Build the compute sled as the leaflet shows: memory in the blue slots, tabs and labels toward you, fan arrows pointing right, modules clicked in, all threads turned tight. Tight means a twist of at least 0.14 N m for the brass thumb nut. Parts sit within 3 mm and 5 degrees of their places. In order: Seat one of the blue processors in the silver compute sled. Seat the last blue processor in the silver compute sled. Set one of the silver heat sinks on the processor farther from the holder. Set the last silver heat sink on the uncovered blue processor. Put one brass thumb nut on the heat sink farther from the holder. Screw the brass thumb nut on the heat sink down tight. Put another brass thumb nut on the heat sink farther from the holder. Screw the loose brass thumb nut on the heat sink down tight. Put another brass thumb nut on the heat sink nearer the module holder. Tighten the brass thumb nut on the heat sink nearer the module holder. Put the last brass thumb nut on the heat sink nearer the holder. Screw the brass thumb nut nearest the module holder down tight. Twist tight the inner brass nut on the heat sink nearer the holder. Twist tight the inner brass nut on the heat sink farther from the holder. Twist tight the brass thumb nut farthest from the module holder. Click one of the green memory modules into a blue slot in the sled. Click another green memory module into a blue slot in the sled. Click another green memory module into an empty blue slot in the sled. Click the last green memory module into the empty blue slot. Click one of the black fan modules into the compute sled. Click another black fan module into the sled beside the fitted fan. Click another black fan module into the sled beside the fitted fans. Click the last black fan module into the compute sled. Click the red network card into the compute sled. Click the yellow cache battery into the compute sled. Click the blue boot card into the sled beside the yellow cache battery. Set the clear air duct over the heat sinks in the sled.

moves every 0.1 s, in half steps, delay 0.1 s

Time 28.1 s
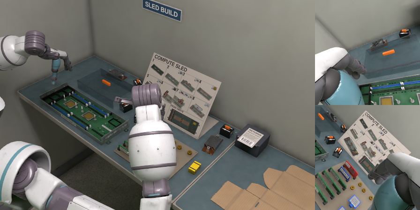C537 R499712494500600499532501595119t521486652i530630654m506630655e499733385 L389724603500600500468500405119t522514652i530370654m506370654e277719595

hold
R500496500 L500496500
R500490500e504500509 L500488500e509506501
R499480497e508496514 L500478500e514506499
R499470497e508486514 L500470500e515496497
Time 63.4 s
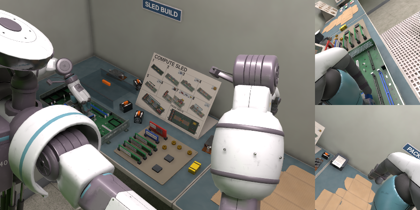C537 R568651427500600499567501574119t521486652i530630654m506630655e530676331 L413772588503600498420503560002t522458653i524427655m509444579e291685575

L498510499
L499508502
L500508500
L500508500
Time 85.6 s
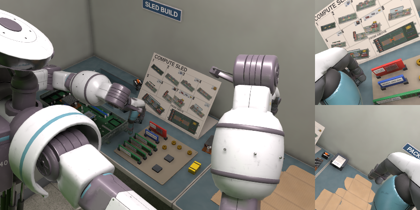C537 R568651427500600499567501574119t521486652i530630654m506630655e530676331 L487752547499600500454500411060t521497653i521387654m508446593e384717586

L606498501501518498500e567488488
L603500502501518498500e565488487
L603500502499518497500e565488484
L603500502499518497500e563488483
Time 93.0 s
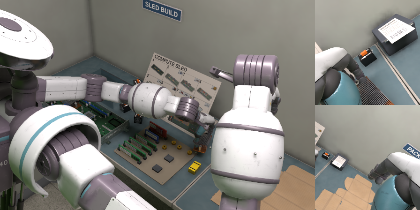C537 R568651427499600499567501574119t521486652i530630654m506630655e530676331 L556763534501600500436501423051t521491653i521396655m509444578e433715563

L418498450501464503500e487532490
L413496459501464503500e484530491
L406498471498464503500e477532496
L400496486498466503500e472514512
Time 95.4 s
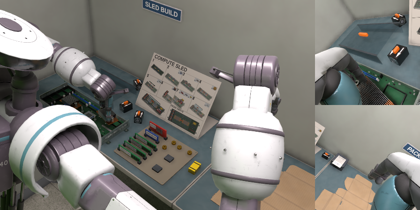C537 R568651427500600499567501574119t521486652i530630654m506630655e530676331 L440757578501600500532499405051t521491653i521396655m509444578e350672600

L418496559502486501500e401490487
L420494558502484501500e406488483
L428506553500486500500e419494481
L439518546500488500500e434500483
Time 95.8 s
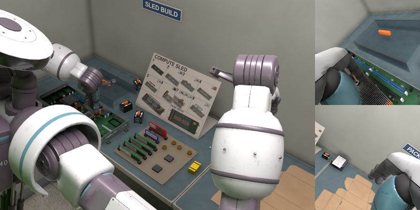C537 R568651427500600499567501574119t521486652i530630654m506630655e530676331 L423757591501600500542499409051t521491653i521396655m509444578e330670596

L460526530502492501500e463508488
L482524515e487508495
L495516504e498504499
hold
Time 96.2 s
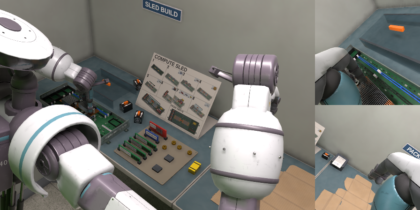C537 R568651427500600499567501574119t521486652i530630654m506630655e530676331 L417763595500600500545500411051t521491653i521396655m509444578e324671594

hold
hold
hold
hold
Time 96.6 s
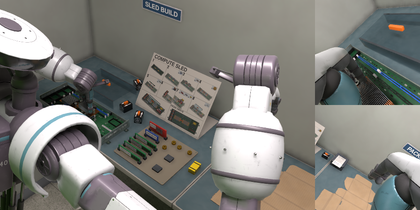C537 R568651427500600499567501574119t521486652i530630654m506630655e530676331 L417763595500600500545500411051t521491653i521396655m509444578e325672594

L500498500500496500500
L502500497500492500500
L502502497498492499500
L501504498
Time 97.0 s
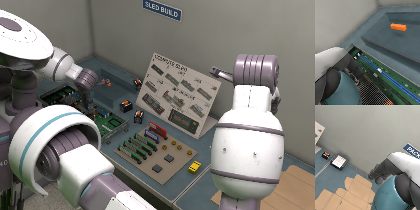C537 R568651427500600499567501574119t521486652i530630654m506630655e530676331 L418763595501600500549500413051t521491653i521396655m509444578e326672595

L500506500
L499506497
L499504497
L500504500
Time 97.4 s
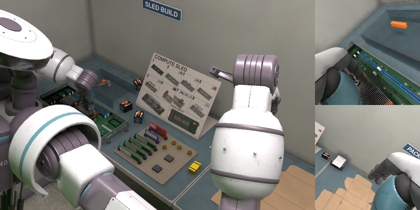C537 R568651427500600499567501574119t521486652i530630654m506630655e530676331 L418765594501600500549499413050t521491653i521396655m509444578e326673595

L500506500
L500506500
L500508500
L500510500
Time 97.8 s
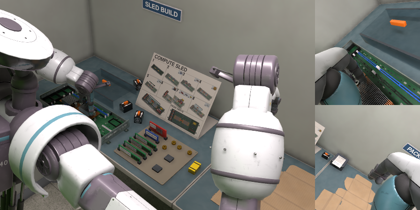C537 R568651427500600499567501574119t521486652i530630654m506630655e530676331 L418767594501600499549499413050t521491653i521396655m509444578e326674595

L500510500
L500508500
L501508498
L501508498
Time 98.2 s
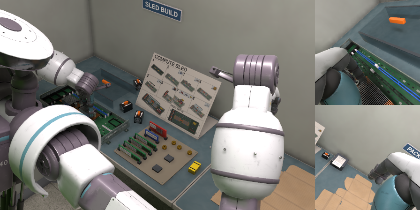C537 R568651427500600499567501574119t521486652i530630654m506630655e530676331 L418769594501600500549499413050t521491653i521396655m509444578e327675595

L500508500
L500508500
L500506500
L500504500
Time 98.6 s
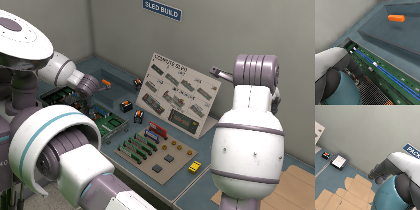C537 R568651427500600499567501574119t521486652i530630654m506630655e530676331 L418772594501600499549499413050t521491653i521396655m509444578e328676595

L498504499
L498504499e506496501
L500502500
hold
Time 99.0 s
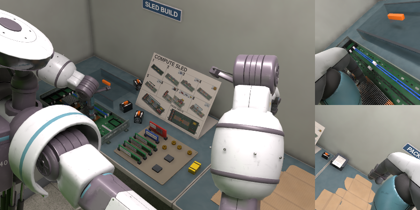C537 R568651427500600499567501574119t521486652i530630654m506630655e530676331 L418773594501600500549499413050t521491653i521396655m509444578e328676595

hold
L500500500
hold
L500502500t500486500i501514500
Lt500501500i500501500
Li500499500
hold
Lt500501500i500499500
hold
Lt500503500i500497500
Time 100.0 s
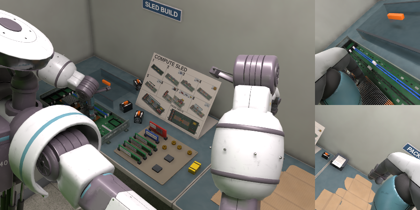C537 R568651427500600499567501574119t521486652i530630654m506630655e530676331 L418773594501600500549499413055t521494653i521392655m509444578e328676595

Lt500503500i500497500
Lt500502500i500497500
Lt500499500i500498500
L500496500t500499500i500499500
L500488500i500501500
L500474500i500501500
L500458500
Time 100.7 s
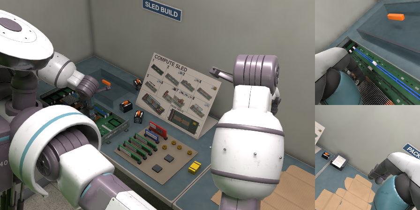C537 R568651427500600499567501574119t521486652i530630654m506630655e530676331 L418772594501600500549499413058t521495653i521390655m509444578e328676595

L500450500i500499500m500500502
L500448500m500501507
L500456500e496478500
L502470501m500500507
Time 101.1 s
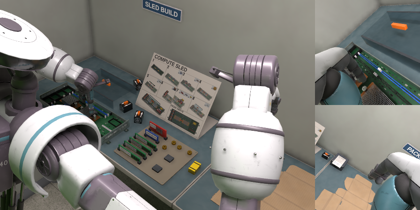C537 R568651427500600499567501574119t521486652i530630654m506630655e530676331 L418761594501600500549499413057t521495653i521390655m509445583e325671595

L502484501m499500507
L500494500m499500507
hold
Lm500500502
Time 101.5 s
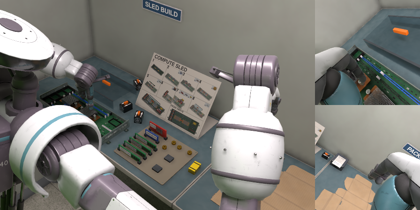C537 R568651427500600499567501574119t521486652i530630654m506630655e530677331 L418757594501600500549499413057t521495653i521390655m508445591e325670595

hold
B497498500
B487491499
B475482499
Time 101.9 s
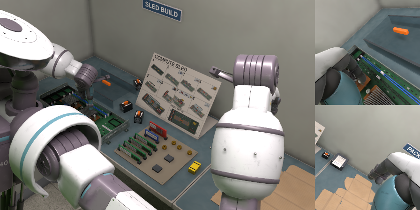C537 R568651427500600499567501574119t521486652i530630654m506630655e530676331 L418758594501600499549499413057t521495653i521390655m508445592e324670594

B466476499
B463474499
B465476498
B475482499
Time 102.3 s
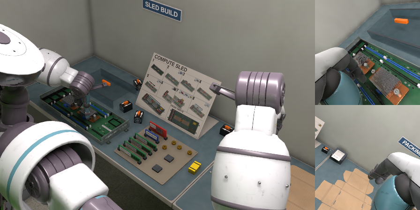C537 R565651404500600500567501574119t521486652i530630654m506630655e527676310 L416756572501600500548500412057t521495653i521390655m508445592e323670574

B488492500
hold
hold
hold
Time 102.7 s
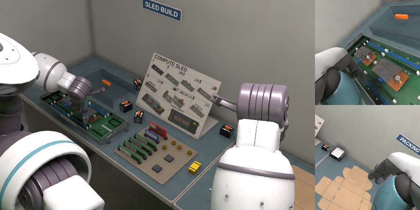C537 R565651402500600499567501574119t521486652i530630654m506630655e527677306 L415758570501600500548499412057t521495653i521390655m508445592e322670570

hold
hold
L500496496
hold
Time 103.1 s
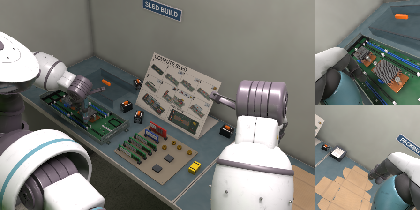C537 R565651401500600499567501574119t521486652i530630654m506630655e527676306 L415757569501600500548499412057t521495653i521390655m508445592e322670571

hold
hold
L514500499500504500500i500501500
L532500497500510500500t500496500i500504500
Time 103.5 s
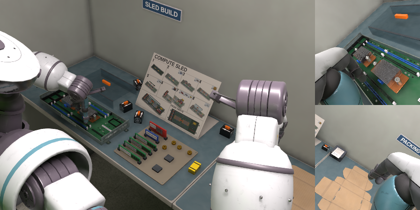C537 R565651403500600499567501574119t521486652i530630654m506630655e527677306 L416758570501600499548499412057t521495653i521390655m508445592e322670571

L557502498500520500500t500493500i500508500
L579506499500526500500t500490500i500510500
L595508500500532500500t500489500i500511500e572498516
L602506499500536500500t500490500i501511500e577494515
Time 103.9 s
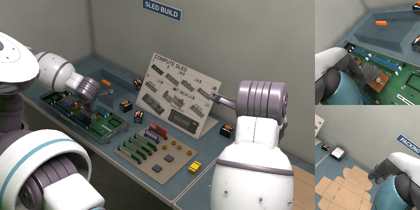C537 R565651402500600499567501574119t521486652i530630654m506630655e527676306 L429758570500600499534499406045t521487653i521399655m508445592e331671573

L606504497501536498500t500491500i501511500e576496512
L603506493501536498500t500491500i501511500e573500510
L604504488501538498500t500491500i500505500e572498507
L603506481501538498500t500501500i500501500e571500504
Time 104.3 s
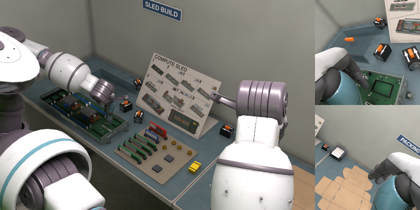C537 R565651402500600499567501574119t521486652i530630654m506630655e527677306 L455760568499600499503499400025t521474654i522413655m508445592e352670576

L602506476499536497500t501495499i501508499m500500499e569500501
L599506469499536497500t500499500i500502500m500500501e568500498
L595506463501538498500t500495500i500501500m500500501e567502497
L593506455501538498500t500491499i501507499m500500499e568504495
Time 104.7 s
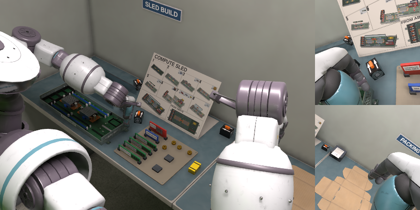C537 R565651402500600499567501574119t521486652i530630654m506630655e527676306 L474761563499600499479499402020t522472653i523416655m508446592e365669576

L592506449499538497500t500499500i500499500m500500501e567502492
L589506445499536497500t500501500i500498500m500500501e566502490
L587508442501536498500m500500501e568506486
L585512441501536498500t500501500e566508485
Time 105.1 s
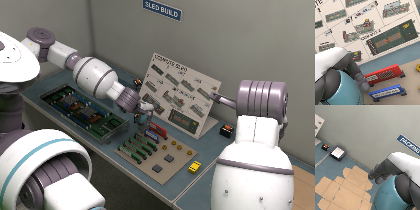C537 R565651402500600499567501574119t521486652i530630654m506630655e527676306 L494762552499600500453499412018t521469653i523415654m508446593e380670575

L577520447499532497500e560512484
L564530456499528497500e550518485
L541532473499518497500
L519530488498508499500
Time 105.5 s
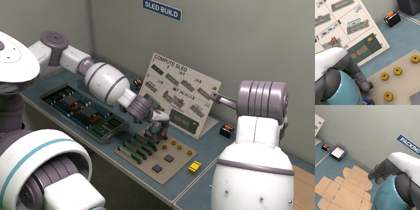C537 R565651402500600499567501574119t521486652i530630654m506630655e527676306 L510768541499600500434500425019t521469653i523415654m508446593e396673571

L505516496
hold
L500500500
hold
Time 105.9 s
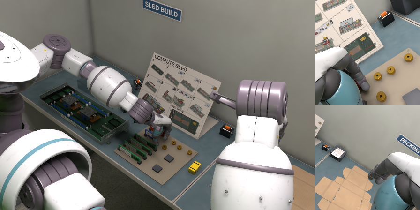C537 R565651402500600499567501574119t521486652i530630654m506630655e527676306 L511770540500600500433499426019t521469653i523415654m508446593e396675570

hold
hold
L509508496
L518518489501500498500
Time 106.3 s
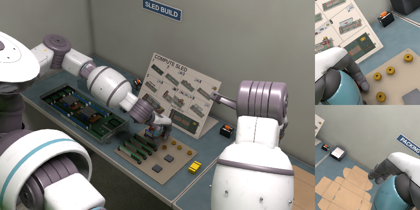C537 R565651402500600499567501574119t521486652i530630654m506630655e527677306 L512771540500600500433500425019t521469653i523415654m508446593e397676570

L520524486
L516522488
L509518496e512506495
L500514500
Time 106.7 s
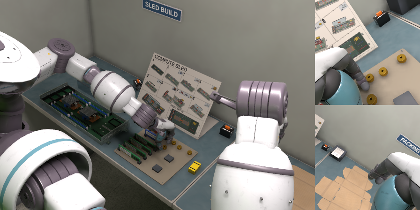C537 R565651402500600499567501574119t521486652i530630654m506630655e527677306 L515776538500600500433500425019t521469653i523415654m508446593e401679568

L498510499
L500508500
hold
hold
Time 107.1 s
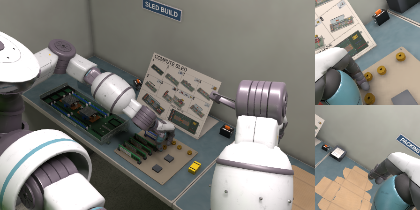C537 R565651402500600499567501574119t521486652i530630654m506630655e527677306 L515777538501600500433500426019t521470653i523415654m508446593e401680568

Lt500498500
Lt500495500i500503500
hold
Lt500495500i500504500
Lt500496500i500504500
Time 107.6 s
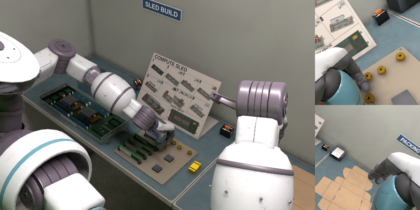C537 R565651402500600499567501574119t521486652i530630654m506630655e527677306 L515777538500600500433500426014t521466653i523417655m508446593e401680568

Lt500496500i500504500
Lt500496500i500504500
Lt500495500i500504500
Lt500495500i501504500
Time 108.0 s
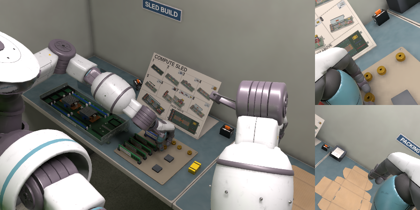C537 R565651402500600499567501574119t521486652i530630654m506630655e527677306 L515777538501600500433500426009t521463653i523421655m508446593e401680568

Lt500495500i501505500
Lt500498499i500502499
Lt500494498i500505498m500500498
Lt501491497i501508497m500501496
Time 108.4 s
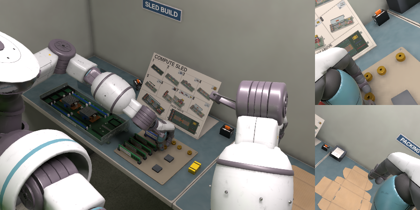C537 R565651402500600499567501574119t521486652i530630654m506630655e527677306 L515777538501600500433500426006t521461654i524423655m508446593e401680568

Lt501490497
Lm500500496
Lm500500496
Lm500500496
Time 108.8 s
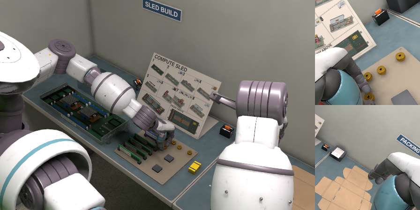C537 R565651402500600499567501574119t521486652i530630654m506630655e527677306 L515777538500600500433500426004t521460653i524424654m509446588e401680568

Lm500500496
hold
L500500500m500500496
L500496500
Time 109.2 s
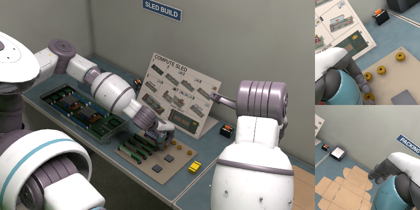C537 R565651402500600499567501574119t521486652i530630654m506630655e527677306 L515777538501600500433500426004t521460653i524424654m509446584e401680568

L500488500m500500496
L500474500
L500466500t502492498i501508498m500499498
L500470500e498476503
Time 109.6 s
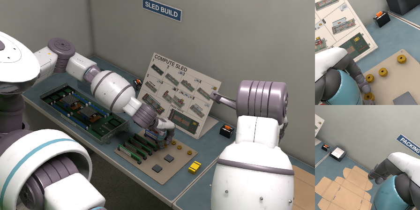C537 R565651402500600499567501574119t521486652i530630654m506630655e527677306 L515774538501600500433500425004t521460653i524424654m509446579e401678568

L499482502
L500492500
hold
hold
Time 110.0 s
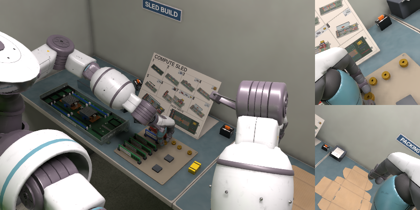C537 R565651402500600499567501574119t521486652i530630654m506630655e527677306 L515770538500600500433500425005t521460653i524423654m509445579e400675569

hold
L496486502
L492470507
L474458517
L452458530e443468518
